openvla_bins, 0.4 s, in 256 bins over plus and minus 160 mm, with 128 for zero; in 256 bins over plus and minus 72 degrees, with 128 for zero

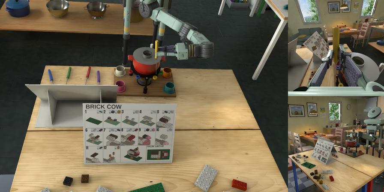R 79 -227 1391, -99 4 10, 4 -67 74, 16. Base. Camera 1139, 9 -70 -71

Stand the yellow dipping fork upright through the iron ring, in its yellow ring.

138 145 149 141 120 135 0 128 128 128
